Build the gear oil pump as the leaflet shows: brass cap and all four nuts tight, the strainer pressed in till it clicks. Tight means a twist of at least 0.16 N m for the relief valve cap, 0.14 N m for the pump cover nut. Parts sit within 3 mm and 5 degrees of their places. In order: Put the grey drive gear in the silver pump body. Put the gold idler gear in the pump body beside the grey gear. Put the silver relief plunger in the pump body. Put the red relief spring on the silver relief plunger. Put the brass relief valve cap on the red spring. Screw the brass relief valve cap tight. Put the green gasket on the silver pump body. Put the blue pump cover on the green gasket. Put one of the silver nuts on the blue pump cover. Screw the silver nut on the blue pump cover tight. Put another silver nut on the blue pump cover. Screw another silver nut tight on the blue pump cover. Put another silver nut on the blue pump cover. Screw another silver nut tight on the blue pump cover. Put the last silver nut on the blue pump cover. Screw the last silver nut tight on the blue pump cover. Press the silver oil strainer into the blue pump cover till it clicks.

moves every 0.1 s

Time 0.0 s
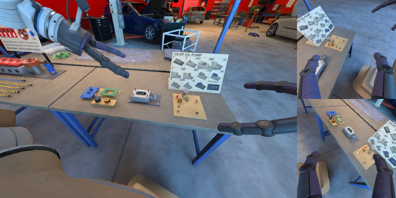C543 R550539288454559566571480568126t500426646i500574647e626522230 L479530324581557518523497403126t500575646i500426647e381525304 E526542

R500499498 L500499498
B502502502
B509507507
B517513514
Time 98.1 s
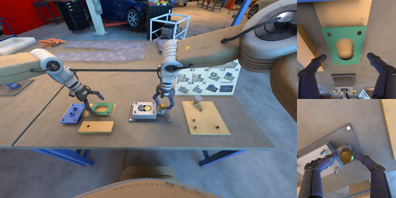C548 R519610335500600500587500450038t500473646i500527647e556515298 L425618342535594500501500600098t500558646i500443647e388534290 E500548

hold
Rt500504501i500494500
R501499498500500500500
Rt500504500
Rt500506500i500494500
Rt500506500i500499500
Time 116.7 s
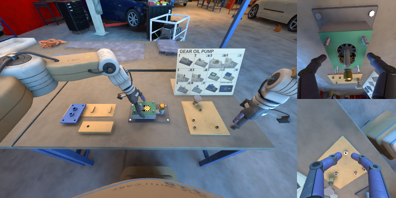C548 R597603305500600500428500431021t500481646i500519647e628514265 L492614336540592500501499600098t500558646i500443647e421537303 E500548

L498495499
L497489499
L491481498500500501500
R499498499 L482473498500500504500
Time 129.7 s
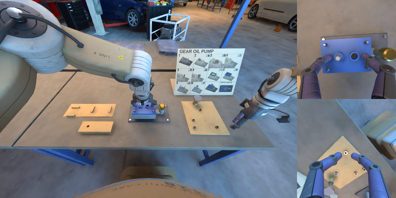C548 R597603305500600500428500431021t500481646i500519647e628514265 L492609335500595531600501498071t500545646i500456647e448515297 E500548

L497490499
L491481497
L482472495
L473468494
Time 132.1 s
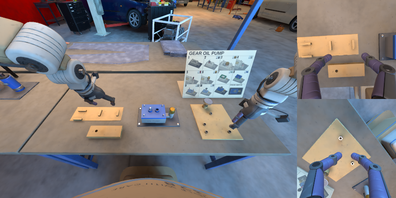C548 R597603305500600500428500430021t500481646i500519647e630514265 L444594326500595531600500498071t500545646i500456647e402502286 E500548

B523547500
B522543500
B517533500
B510521500
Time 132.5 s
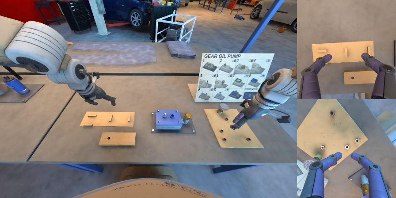C548 R598603304500600500428500431021t500481646i500519647e630514264 L446594326501595531600500498071t500545646i500456647e402501287 E500548

hold
hold
hold
hold
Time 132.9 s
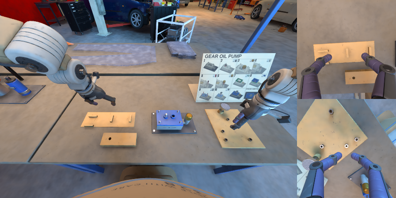C548 R597603305500600500428500431021t500481646i500519647e628514265 L445593326500595531600501498071t500545646i500456647e400501287 E500548

hold
hold
hold
R500506499
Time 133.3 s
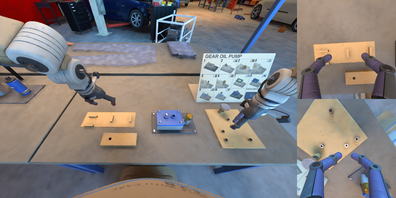C548 R598604305500600500428500430021t500481646i500519647e628514265 L445593326500595531600500498071t500545646i500456647e401501287 E500548

R499514499
R499523499e500516509
R499528499e502523509
R499523499e502522507
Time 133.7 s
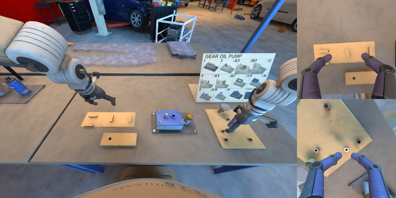C548 R597615305500600499428500431021t500481646i500519647e629520268 L445593326500595531600500498071t500545646i500456647e401501287 E500548

R499515498
R499507498
hold
R499498499
hold
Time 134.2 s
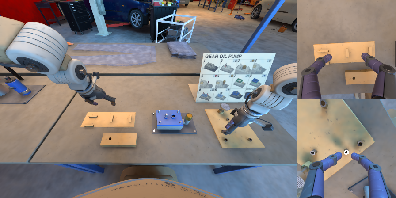C548 R597618305500600500428500431021t500481646i500519647e629524269 L445593326500595531600500498071t500545646i500456647e401501287 E500548

hold
R499501499
R499504499
R499508500
R499510500
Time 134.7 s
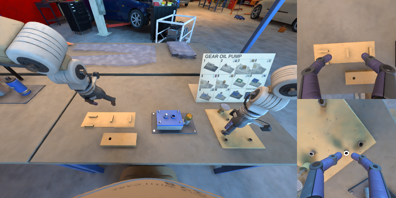C548 R597620305500600500428500431021t500481646i500519647e629525270 L445593326500595531600500498071t500545646i500456647e401501287 E500548

R499508499e500510503
R500505499e500510502
hold
R499499499
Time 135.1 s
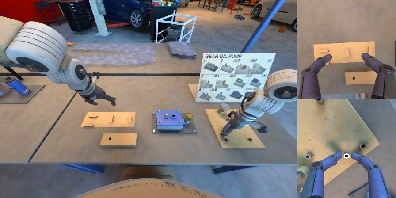C548 R597623305500600500428500430021t500481646i500519647e629528270 L445593326500595531600501498071t500545646i500456647e401501287 E500548

hold
hold
Rt500506500i500494500
hold
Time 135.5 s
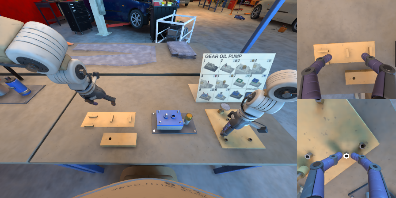C548 R597623305500600500428500431019t500482646i500518647e629528270 L445593326500595531600500498071t500545646i500456647e401501287 E500548

Rt500506500
Rt500506500i500494500
Rt500503499i500496499
Rt500506497i500490496
Rt500510495i500484493
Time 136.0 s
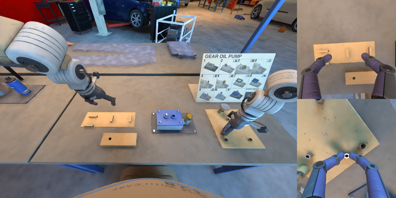C548 R597623305500600500428500431009t500488646i500513647e629528270 L445593326500595531600500498071t500545646i500456647e401501287 E500548

Rt500511495i500483492
R499498499t500512495i500483492
R498494499500499499500
R497488500500497499500
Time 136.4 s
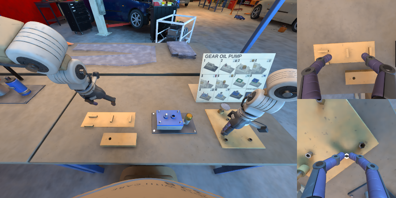C548 R597622305500600500429500430008t500488646i500512647e629528270 L445593326500595531600501498071t500545646i500456647e401501287 E500548

R492477501500491500500
R485467502500483500500
R480459504500476500500
R475456506499471500500e483469510
